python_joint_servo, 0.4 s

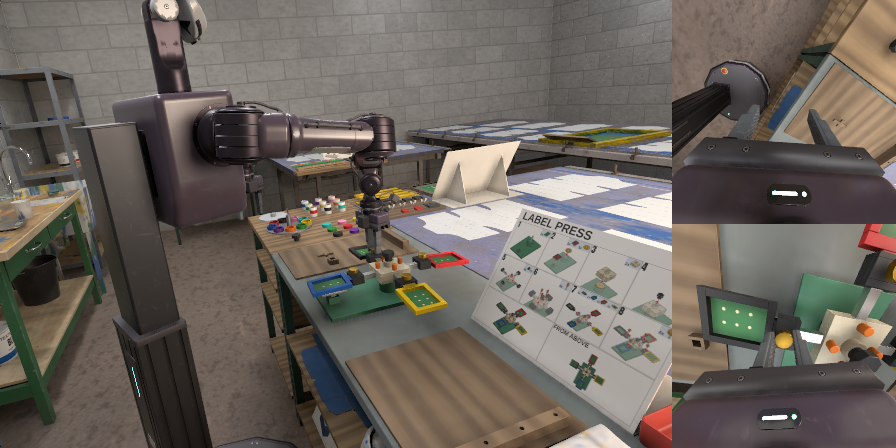R joints 83 19 -103 69 -73 -1 -31, 546 -100 104, 0 -1 -100, -14 -99 1, 24. L joints 124 70 -132 130 -76 2 59, 356 289 212, 0 0 -100, 100 5 0, 70. Torso joints 813. Base. Camera -350 -961 575, 63 72 -29, 73 -67 -9
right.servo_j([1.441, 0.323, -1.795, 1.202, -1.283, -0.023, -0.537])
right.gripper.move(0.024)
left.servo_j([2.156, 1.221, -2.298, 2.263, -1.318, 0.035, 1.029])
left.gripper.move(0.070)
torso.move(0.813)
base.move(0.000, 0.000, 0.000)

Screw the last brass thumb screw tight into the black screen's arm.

right.servo_j([1.404, 0.337, -1.724, 1.200, -1.318, -0.074, 0.398])
right.gripper.move(0.014)
left.servo_j([2.161, 1.221, -2.295, 2.265, -1.322, 0.040, 1.031])
torso.move(0.811)
